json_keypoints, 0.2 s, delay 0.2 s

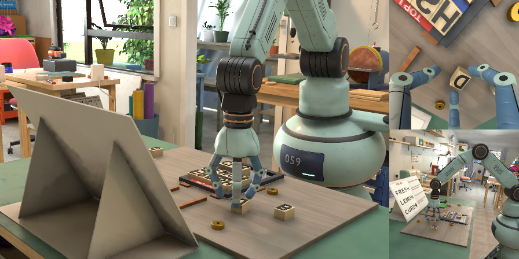R 518 125 45, 0 0 -100, -21 98 0, 53, tips 0 -34 147, 30 17 146, -30 17 146. Base. Camera 1264 735 412, -69 -68 -23, -70 71 2
{"arm": {"points": [517.8, 124.6, 164.9, 525.5, 89.0, 44.9, 509.8, 160.2, 44.9], "thumb": [0.0, -34.4, 146.5], "index": [30.1, 17.1, 146.3], "middle": [-29.7, 17.3, 146.4]}, "base": [0.0, 0.0, 0.000]}

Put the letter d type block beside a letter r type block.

{"arm": {"points": [517.7, 124.7, 158.4, 524.5, 94.1, 38.5, 511.1, 155.0, 38.4], "thumb": [0.0, -28.3, 146.5], "index": [25.0, 14.4, 146.3], "middle": [-24.3, 14.6, 146.4]}}
